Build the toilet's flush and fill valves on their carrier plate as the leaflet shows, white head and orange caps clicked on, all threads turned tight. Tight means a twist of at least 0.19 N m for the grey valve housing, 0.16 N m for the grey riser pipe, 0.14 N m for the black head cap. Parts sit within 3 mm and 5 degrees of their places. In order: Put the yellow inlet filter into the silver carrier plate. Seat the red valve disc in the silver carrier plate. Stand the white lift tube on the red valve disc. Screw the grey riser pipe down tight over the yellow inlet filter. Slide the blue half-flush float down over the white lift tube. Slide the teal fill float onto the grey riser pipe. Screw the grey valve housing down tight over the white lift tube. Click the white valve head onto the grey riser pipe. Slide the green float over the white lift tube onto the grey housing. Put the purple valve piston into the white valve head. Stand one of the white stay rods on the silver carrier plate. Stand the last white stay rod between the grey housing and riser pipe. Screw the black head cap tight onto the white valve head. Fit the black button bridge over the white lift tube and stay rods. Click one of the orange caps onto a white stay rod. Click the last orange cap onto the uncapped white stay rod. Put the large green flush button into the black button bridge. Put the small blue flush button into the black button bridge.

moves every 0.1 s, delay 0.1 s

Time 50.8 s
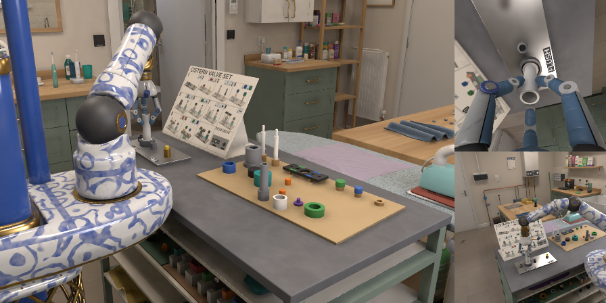C518 R428601633500600500403500524022t500481646i516509646m484510646e446515556

hold
R500500500
hold
hold
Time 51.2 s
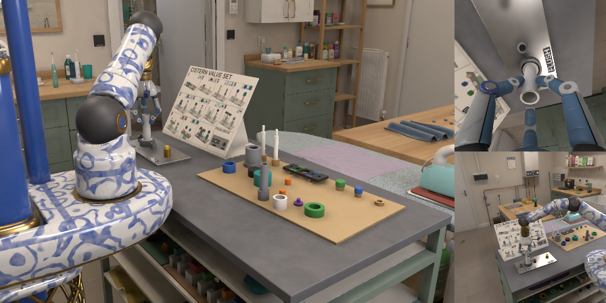C518 R428601633500600500403500524022t500481646i516509646m484509646e446515556

hold
R501500500500501499500t500511495i486491492m515492492
R500500500500502499500t500505498i494496497m507496497
R500500500500502500500t500499500i500500501m499500500
Rt500499500i501501500
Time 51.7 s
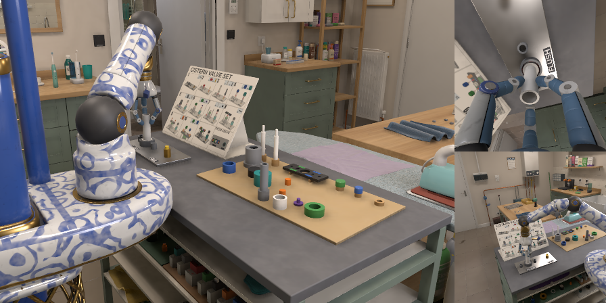C518 R428601633501600500403501526022t500481646i516509646m483510646e445515556

R501500500500501500500t500498500i501501500m499501500
R500500500t500498500i501501499m498501500
Rt500496500i503502500m497502500
Ri505503500m496502500
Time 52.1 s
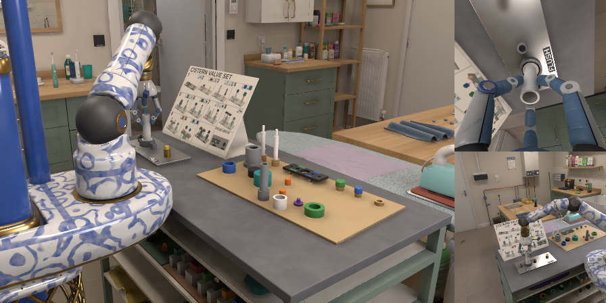C518 R428601633501600500404501527027t500478646i518511647m482511647e445515556

Rt500497500i504502500
hold
hold
hold
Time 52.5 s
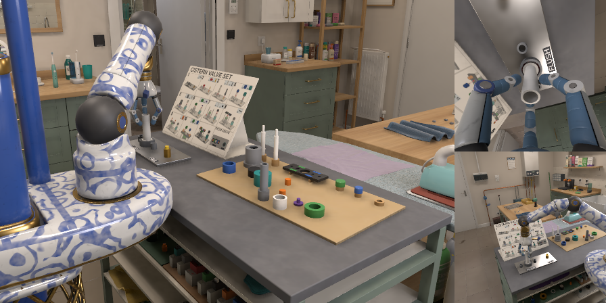C518 R428601633501600500404501527036t500474646i523513647m478513647e445515556

hold
R500489499
R500476499t500497500i502501500m497502500
R502461497
R505454493500501500500
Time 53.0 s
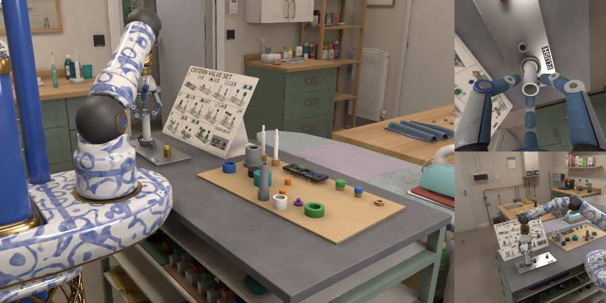C518 R428594632501600500404501527038t500473646i523513647m477514647e445513555

R518463479500504500500
R532479464500508500500
R542493454500511500500
R544500451500513500500
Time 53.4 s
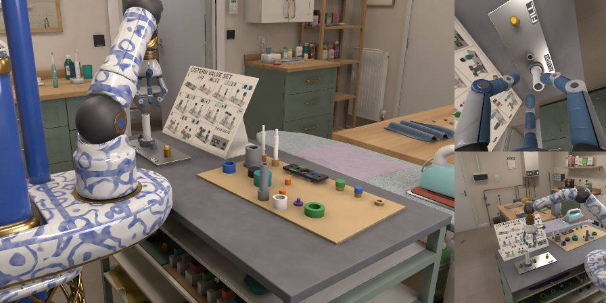C518 R437581622501600501406501535042t500471647i525514647m475515647e448502545

R544503450499514500500
R544504451499515500500
R545504450499517501500
R545504450499518501500
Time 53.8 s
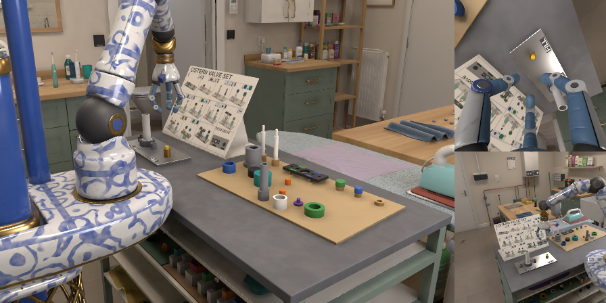C518 R454582601501600501415500553042t500471647i525514647m475515647e452490526

R544504450499518500500
R544504451499518500500
R544504451499518500500
R544504451498519500500
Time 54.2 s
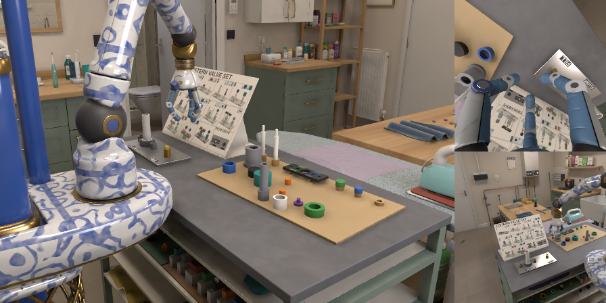C518 R472584579500600501432499574042t500471647i525514647m475515647e450483511

R544503451499519500500
R544503451499519500500
R544503451499518500500
R543504451499517500500
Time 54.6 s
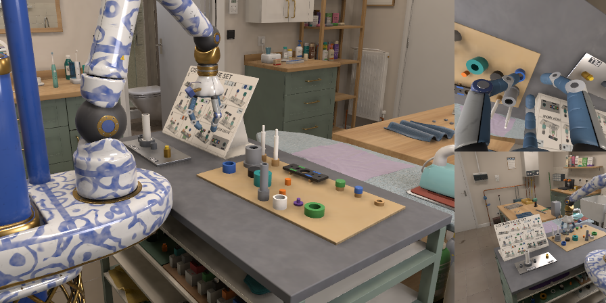C518 R492585555500600501458499591042t500471647i525514647m475515647e448480500

R543504452499516500500
R544503451499516499500
R544503451499514499500
R543503452499513500500
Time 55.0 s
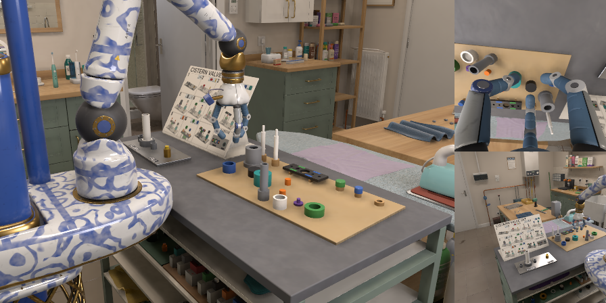C518 R507586537500600501477499597042t500471647i525514647m475515647e450480497

R540504456499511500500
R535504461499509499500
R525506472499505499500
R515508483500503499500
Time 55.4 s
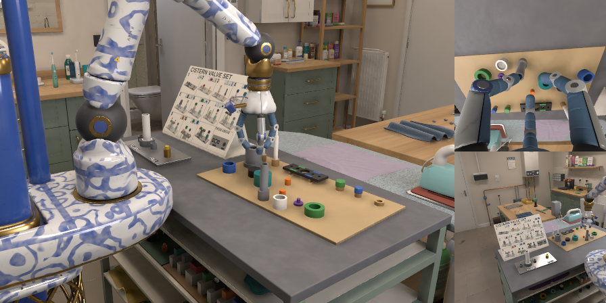C518 R522588519499600500492499600042t500471647i525514647m475515647e457482494

R507509493
R502506498
R500503500
hold
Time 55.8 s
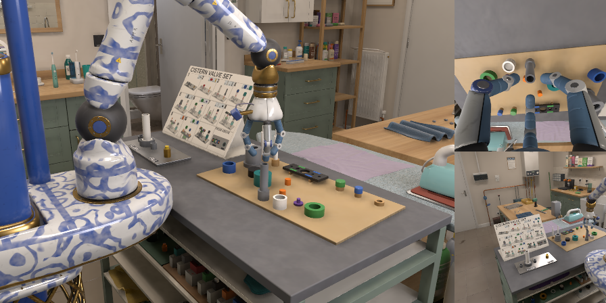C518 R525591516500600501493499600042t500471647i525514647m475515647e460483494

hold
hold
R500511501
R501523501
R501531500
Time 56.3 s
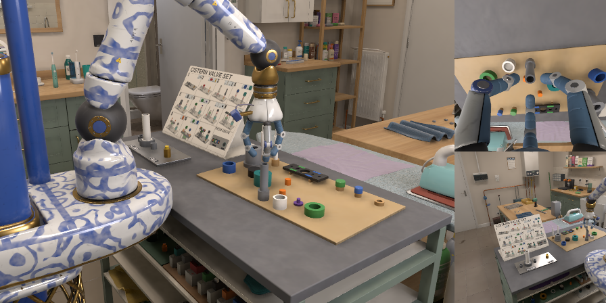C518 R525593516500600501493499600042t500471647i525514647m475515647e461483494

R500533500
R500535500
R500535500
R500530500
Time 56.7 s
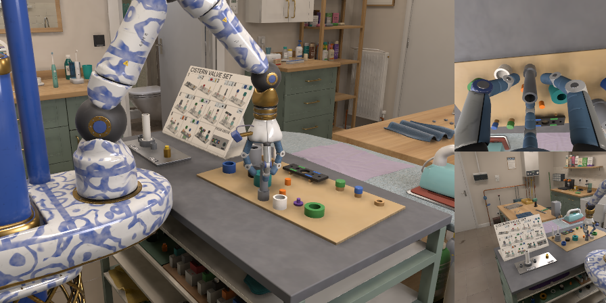C518 R525607516500600500493500600042t500471647i525514647m475515647e470487496

R500524500t500503500i497499500m502499500
R500516500t500505500i495497500m504497500
R500510500
Rt500505500i495497500m504497500
